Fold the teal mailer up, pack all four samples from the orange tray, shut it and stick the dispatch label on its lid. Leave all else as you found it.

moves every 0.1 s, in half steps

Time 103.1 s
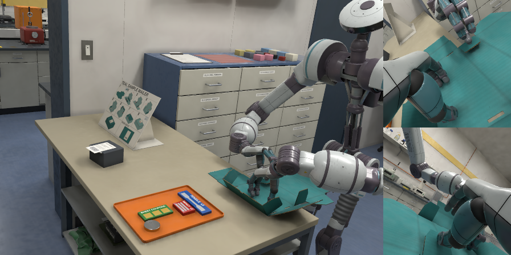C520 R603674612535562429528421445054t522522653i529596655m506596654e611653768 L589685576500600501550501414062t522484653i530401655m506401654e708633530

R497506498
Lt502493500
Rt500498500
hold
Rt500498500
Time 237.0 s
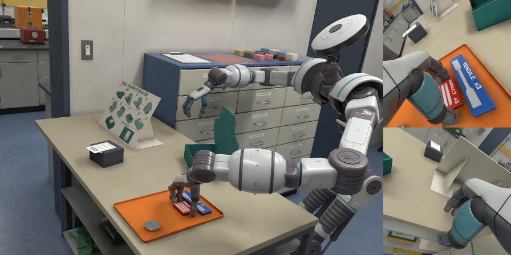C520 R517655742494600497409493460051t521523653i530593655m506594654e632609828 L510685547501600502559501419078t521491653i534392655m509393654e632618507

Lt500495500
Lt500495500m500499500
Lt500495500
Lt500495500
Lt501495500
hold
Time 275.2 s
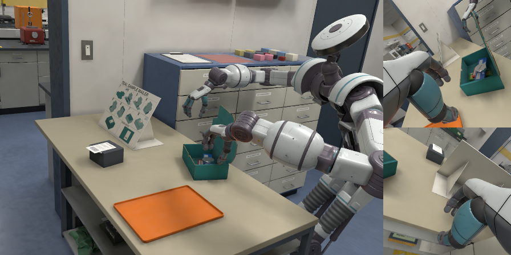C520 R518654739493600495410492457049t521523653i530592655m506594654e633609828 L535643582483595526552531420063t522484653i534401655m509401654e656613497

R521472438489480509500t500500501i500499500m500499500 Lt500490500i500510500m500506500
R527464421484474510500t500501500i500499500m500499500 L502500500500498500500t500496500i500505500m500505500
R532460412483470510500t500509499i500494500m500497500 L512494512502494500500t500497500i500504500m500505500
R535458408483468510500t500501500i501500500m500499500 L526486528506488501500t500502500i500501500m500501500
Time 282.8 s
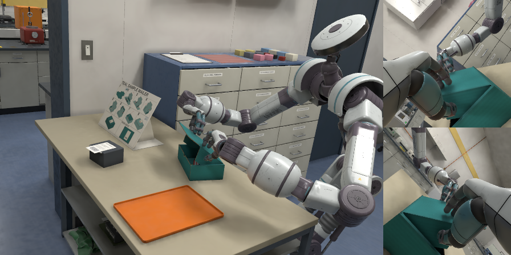C520 R517656666494574433541440431045t522526653i530590654m506593654e597668769 L531657614459574554503560420045t522474653i534410654m509408655e650653517

R476520527510504483500t499501500m500497500 L497520463499498482500t499500500
R478528515511504481500t500499500 L489528474501498478500e489486494
R481538503511502479500 L484536488501498476500m500502500
R484538498511500479500m500496500 L483534494501500478500m500501500
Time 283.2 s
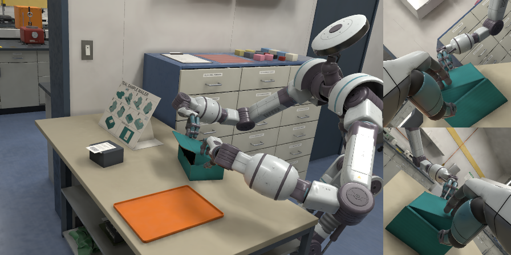C520 R513662669504579439532441426045t522526653i530590654m506592655e594665769 L530663609471579554513559421045t521475653i534410654m509410654e648651516

R488528496508500485500 L488528498500500482500
R494514499505502493500 L496514499
hold
Rm499498499 Lm500499500
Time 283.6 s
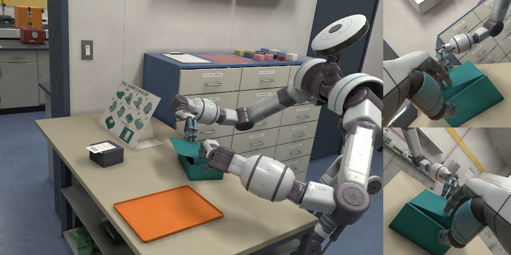C520 R512665668508580441528441424044t522526653i530590654m506589655e592664767 L529666609476580554516559421045t521475653i534410654m509410654e646651517

hold
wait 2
Rm500501500
hold
hold
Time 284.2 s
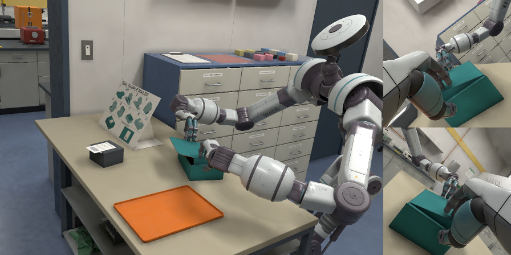C520 R512665669508580441528441424044t522526653i530590654m505590654e592664767 L529666609475580554516559421045t521475653i534410654m509409654e646651517

Rt500502500i500498500 L495480489493492495500t500503500i500496500m500497500
Rt500505500i500494500 L493458481485482490500t500506500i500493500m500493500
Rt500509500i500491500 L487434476478470483500t500509500i500490500m500491500
R500502500t500510500i500490500 L485428478473460478500t500511500i500490500m500490500
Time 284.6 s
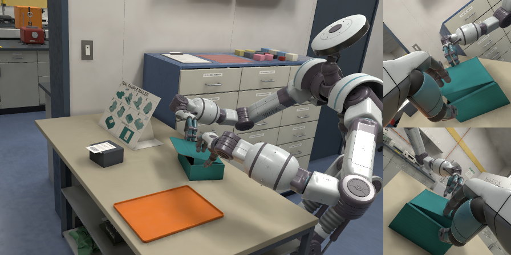C520 R512665668508580441528441424034t522532653i530583654m505590654e592664767 L527656604477589540535546418060t521482653i534401655m509401654e645642511

Rt500502500i500500499m501498500 L485432490473456476500t500512500i500489500m500489500
Ri500503500 L489448507475454474500t500512500i500489500m500489500
Rt500502500i500499500m500494500 L491464523478452473500t501511500i500489500m500489500
Rt500503499i500497500 L491472535480450471500t501511500i500489500m500489500
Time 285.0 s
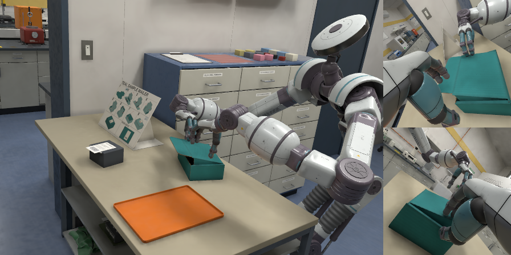C520 R512665668508580441528441424031t522535653i530582654m506589655e592664767 L525647605487598517569521431089t521496654i534387655m509387654e637626508

L487480547482446471500t500511500i499489500m500489500
R500500502 L480484554482446473500t500511500i499489500m500489500
R501484504499500496500 L476490559482446473500t500510498i500490499m500489500
R503462508495502489500 L471494563483444473500t500508498i500493499m500491500e388480579
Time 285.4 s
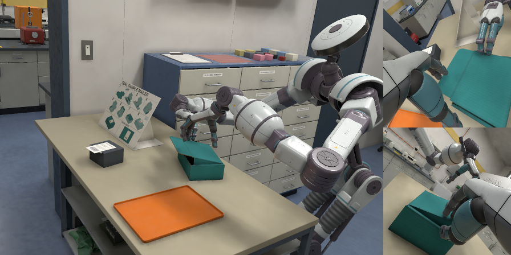C520 R512662669510580440527440425026t522537652i530580654m506585654e592664767 L522644616504600503593497463117t521510653i534373654m509373654e618623518

R508450513490504484500 L467500566485444474500
R516452518488506482500 L465504566487444476500
R531474523488508486500t500501500i500499500m500498500 L466514568491442479500
R547494525487512490500t500502500i500498500e561526543 L468518568494442483500
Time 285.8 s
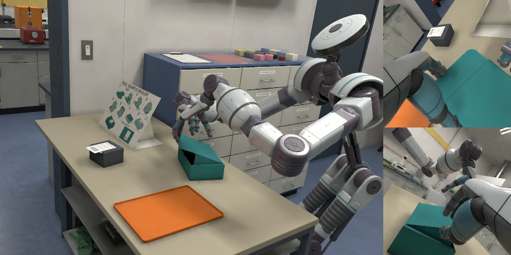C520 R517654673515573434516432428025t522537652i530580654m506583654e595665771 L514645629521598503598479506119t521514652i533370654m509370654e596620537

R571512524485516494500t500497501i500500501e591538555 L476530557498452486500
R592516521484518498500t499500501i500499501m500496500 L484536542500468488500
R596522505484518500500t500506499i500496499m500497499 L491542523501482490500
R585526486484518500500t500498501i500499500m501500500 L495546507501494492500
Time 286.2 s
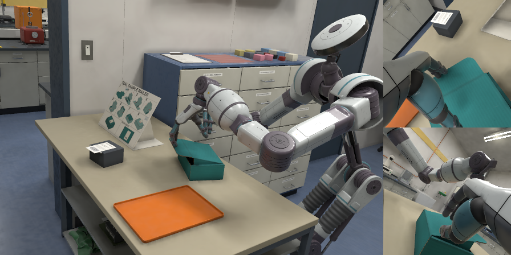C520 R535658676506566425506425434019t522539652i530577654m506580654e617673782 L511652637528596509592471527119t521514652i534370654m509369654e588624550

R571540465486516500500t500500501m500498500 L496548499e504514503
R563552456486514500500t501507499i500495499m500497500 L496544497
R555560453488512500500t500499500i501500500m500501500 L496528497500500498500m499500500
R551560455490510501500t500499500i500501500m500499500e572540474 Lm499500500
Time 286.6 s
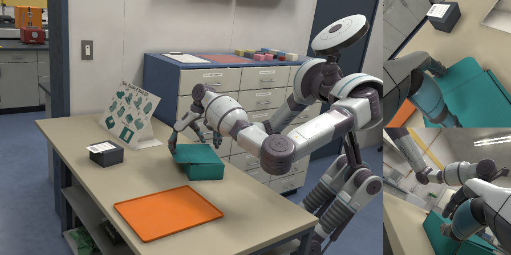C520 R548669667498559419499419441018t522540653i530576654m506580654e637684780 L511660636530595508591469526119t521514652i534370654m509370654e589626550

R539556453
R527550451 L502502500
R511538453 L498516500503500492500
R495528461500500500500 L496536497507500481500
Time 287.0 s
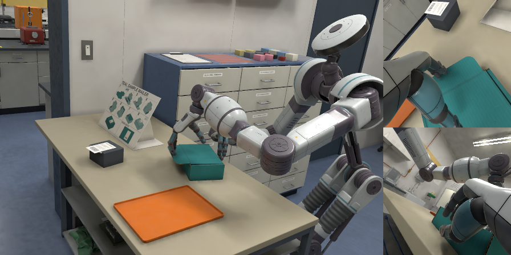C520 R553678657497557418499418443020t522538653i530578654m506578654e644689774 L511662636533594510590465526119t521514652i534370654m509369654e589627550

R483516473 L500542500505500478500
R478510485 L508538503504500484500
R483502494 L514530504503500490500m500500501
L516524504503500492500
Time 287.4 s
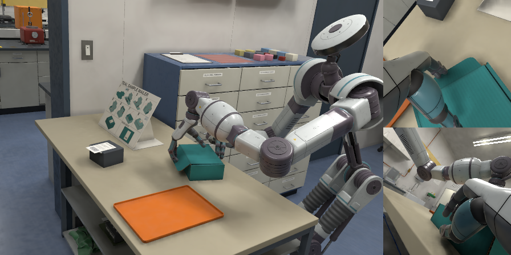C520 R550680654497557418499418443019t522538653i530578654m506577654e641691770 L512668637542590512587457525119t521514652i534370654m509370654e589630552

L500514500m501499501
Rm499502501 L477508495
L459498490500500500500m500501501
Rm499503501 L453488489499500504500
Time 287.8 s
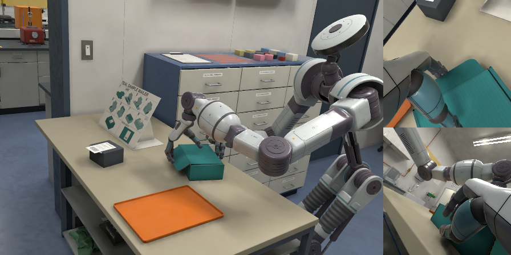C520 R549680654497557418499418443020t522538653i530578654m506577654e641691770 L507668635542590512587456525119t521514652i533370654m509369655e588630554

Rm500503501 L459478488499500508500e487476504
L469472492498500512500
Rm500502501 L480478495499500510500m500500499
L494492497
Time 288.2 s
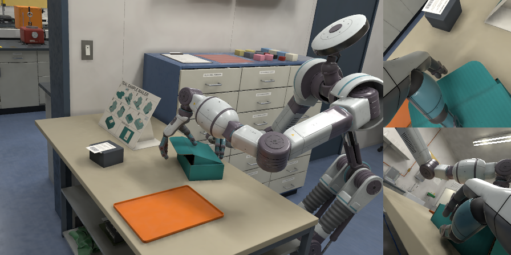C520 R549680654497557418499418443020t522538653i530578654m506579655e641691770 L501664634536592511589462525119t521514652i533370654m509370655e586626554

hold
L500500500
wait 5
Rm499500500
hold
hold
hold
Rm500500499
hold
hold
Rm501500500
hold
hold
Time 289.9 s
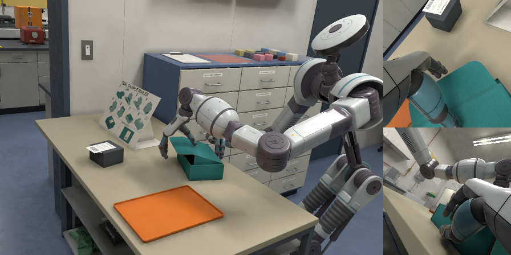C520 R549680654497557418498418443020t522538653i530578654m506579655e641691770 L501664634536593511589462525119t521514652i533370654m509370654e586626554

Rm500500501
hold
hold
Rm499499500
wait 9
R496502499m500500499 L504480503496500512500
R492502499 L510462503493498521500
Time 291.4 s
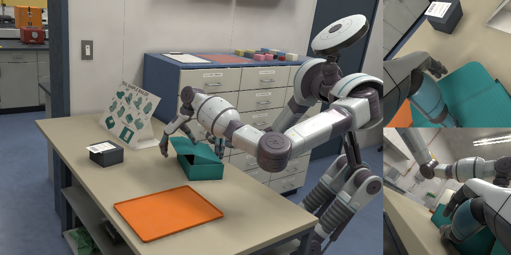C520 R549680654497557418499418443020t522538653i530578654m506578654e641691770 L501661634531595509591468526119t521514652i534370654m509370654e586626554

L516464504495498520500
L522482505496500512500
R498500498 L523494507
L525500508
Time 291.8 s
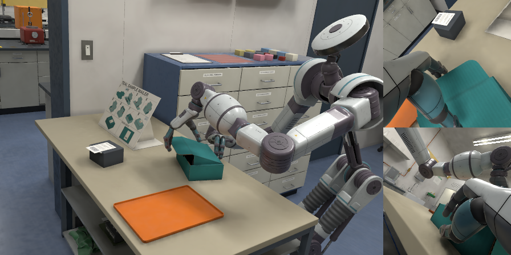C520 R548680653497557418499418443020t522538653i530578654m506578654e640691770 L506657635523597507593476527119t521514652i533370654m509370654e588625550

Rm500500501 L520510505
L514516504500500498500
Rm500501501 L510524503501500496500
L510528503501500494500i500505501e504508499
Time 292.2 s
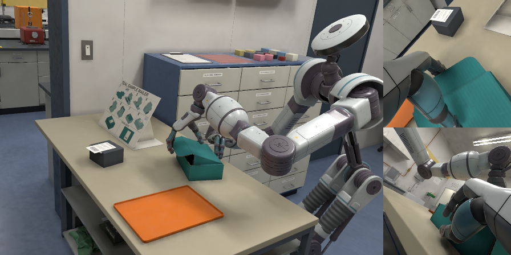C520 R548680653497557418499418443020t522538653i530578654m506578654e640691770 L508661636524597507593475527119t521514652i534366652m509370654e589627550

L512526504i500506502
L516520504503500496500i500507502
L523508507i500507503
L531494510i499509503
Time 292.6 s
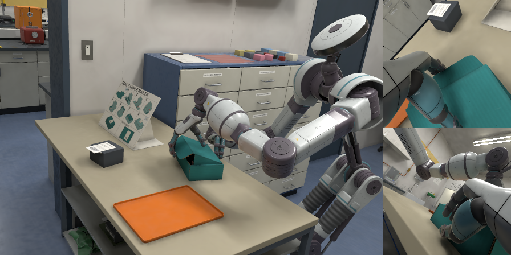C520 R548680653497557418499418443020t522538653i530578654m506578654e640691770 L512663637526596508592473527119t521514651i534365652m509370654e590629549

Rm499502500 L537486511i499510504
L539488511i499511503
L539492511501502496500i499509503
L539496511501502494500
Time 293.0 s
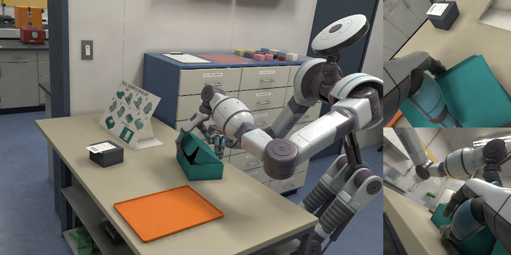C520 R549680653497557418499418443020t522538653i530578654m506578654e640691770 L520661639526596508592472527119t521514651i533372654m509370654e591629548

L537502511501500492500e502500498
Rm499502501 L533506511501500490500
L523512507501500492500i500504501
L514518504501500492500i500503500
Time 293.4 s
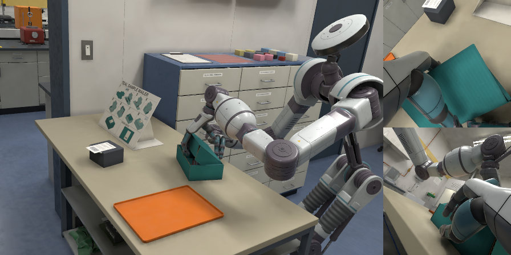C520 R549680653497557418499418443020t522538653i530578654m506578654e640691770 L526662641531595509591467527119t521514652i533374655m509370654e592630548

Rm500502501 L504514501i501501500
L500506500
Rm500502501 Li501500500
Li500503501
Li500504501
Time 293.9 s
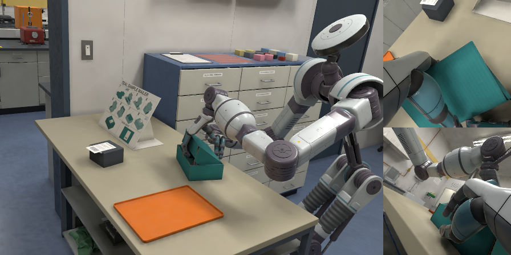C520 R548680653497557418499418443020t522538653i530578654m506578655e640691770 L526663641533594510590466527119t521514652i534373654m509370654e592631548

Li500506502
Li500506501
Li500506501
Li500506501
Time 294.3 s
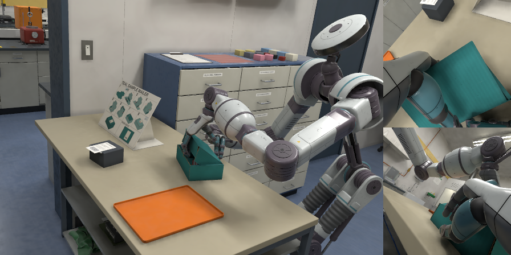C520 R548680653497557418499418443020t522538653i530578654m506578655e640691770 L526663641533594510590466527119t521514652i533377655m509370654e592631548

Li499507502
Li499508502
Li499508502
R500500502
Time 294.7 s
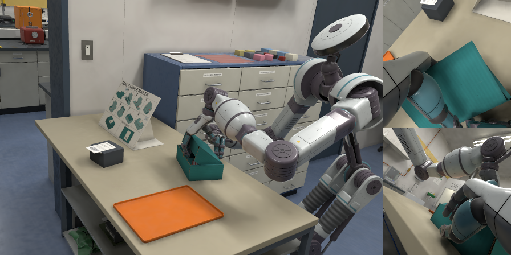C520 R548680653497557418499418443020t522538653i530578654m506578655e640691770 L526663641533594509590466527117t521514652i533383657m509370654e592631548

R503494519500498500500 Li500504501
R505488537 Li500502500
R502476545500498498500m500500499 Li500501500
R496462540502496498500m500499499e485478534 Li500500501
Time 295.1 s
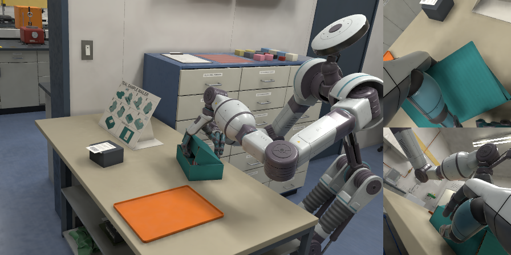C520 R549676661498557418499418443021t522538653i530578654m506579655e642689774 L526663641533594510590466527117t521514652i533383656m509370654e592631548

R485440534504492501500e461468535
R480422528504490501500m500499500e443464530 Li499500500
R474414525504488499500e434460525 Li500499499
R473422522506488499500 Li500497498
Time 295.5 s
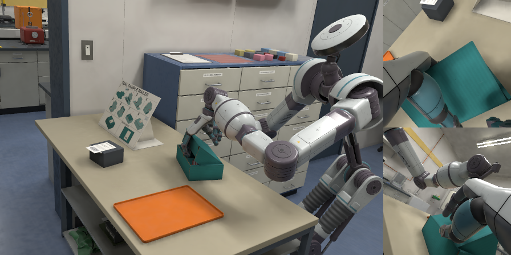C520 R544660667504560420503420440020t522538653i530578654m506578654e631681780 L526663641533594509590466527119t521514652i533379656m509370654e592631548

R464438515506490501500 Li500498499
R453456502504492501500 Li500499500
R436460479502496500500 Li500501501
R423458459504498499500 Li500504501
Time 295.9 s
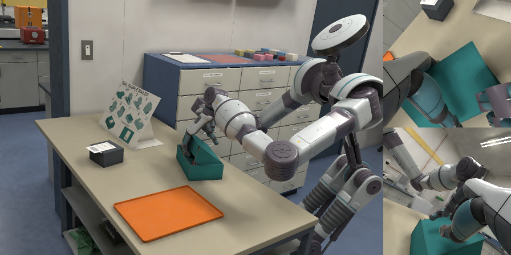C520 R533650665508563422507422438020t522538653i530578654m506578654e616676778 L526663641533594509590466527119t521514652i533375655m509370654e592631548

R420460451504498501500 Li500505501
R424468453e416472450 Li500506501
R438480465502500500500 Li500507502
R453492477 Li500507502
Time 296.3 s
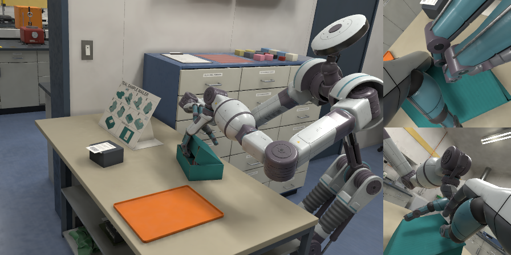C520 R518644656510564424508423436020t522538653i530578654m506578654e598670767 L526663641533594509590466527118t521514652i533380656m509370654e592631548

R465514487 L498496500503500496500
R475530492 L494494499503500494500i500503500
R479534493 L490492499503500492500i500501500e492486501
R483532494 L490492499503500492500i500499500e490476499
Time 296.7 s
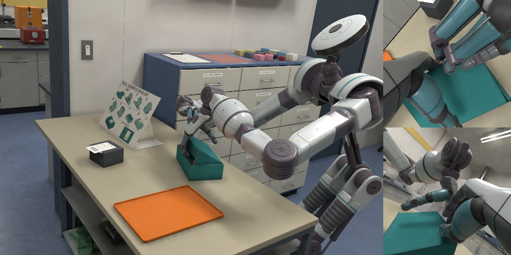C520 R513649654509564424508423436018t523540653i530578654m506578654e595670762 L525662641537592511588461526118t521514652i533380656m509370654e591630548

R485530494t498497501 L490490497503500492500e490472497
R487528494t496496501 L490490497503500494500e490474499
R491522495t495494501 L488480496501500496500e490476501
Rt494492502 L486472496501500496500e490476503
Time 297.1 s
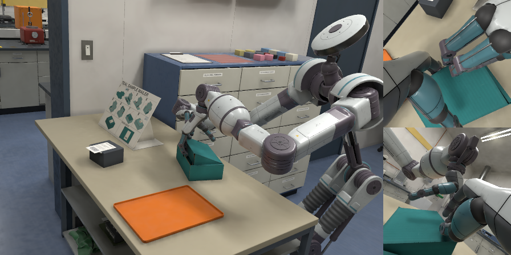C520 R511653654509564424507423436016t524542652i530578654m506578654e594671760 L522659640542590512586456526119t521514652i533376655m509370654e589625548

Rt494492502 L482464498e488462498
R498506498t494491502 L478464495e487450494
R494516499t495492501 L469456494499500504500i499506501e486452498
R490526499t495493501 L461454489499500508500e488462502
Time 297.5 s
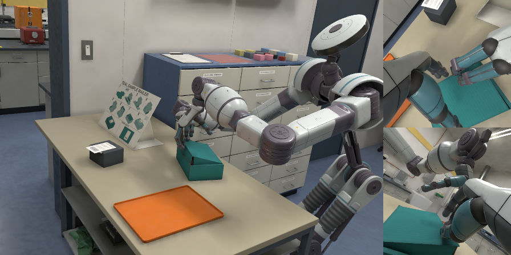C520 R510654653509564424508423436021t520537654i530578654m506578654e594671759 L518652639542590512586456526119t521514652i533380656m509370654e586616548

R490528499 L464458471498508512500i500497499
R494526497t499497500 L471466448496518518500i501490498
R496524497 L481476419496532526500i501490498
R496524497t500498500 L490484400498546532500
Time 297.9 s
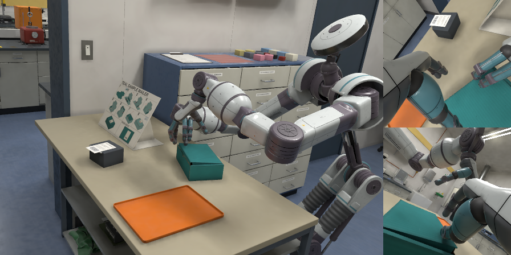C520 R508660653509564424507423436022t519536653i530578654m506578654e595673758 L511645625528596503595472510119t521514652i534371654m509370654e590611541

R498524498t501498500 L491494388501548535500
R498522498 L486498385505544535500
R498516498 L478504384511540534500
Rt502498501 L472506385515540536500
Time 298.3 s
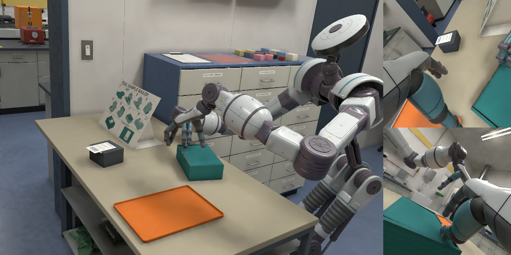C520 R508664653509564424508423436021t520537653i530578654m506578654e595674757 L507644604506600501598494481119t521514652i534371654m509370654e610614520

Rt502498501 L465506386517540539500
R500502498 L461506390519540541500
L461502402521536541500
L465498414519532539500
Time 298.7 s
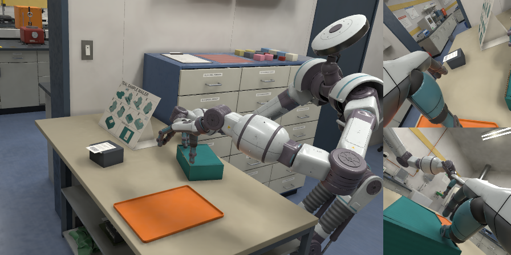C520 R508664653508564424508423436020t521538653i530578654m506578654e595674757 L497644580476596517583529453119t521514652i534372654m509370654e630619509

Rt502497501 L471494429518526533500
L477492444517522527500
L485494466512514518500
L492498485505506509500
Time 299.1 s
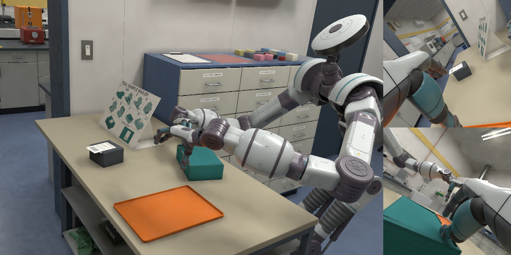C520 R508664653508564424508424436020t521538653i530578654m506578654e595674757 L493642570464589529570546445119t521514652i534372654m509370654e636624507

hold
L500502502
hold
hold
hold
hold
hold
hold
Rt501496501
hold
hold
hold
hold
hold
hold
Rt501495501
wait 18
Rt502494500
hold
hold
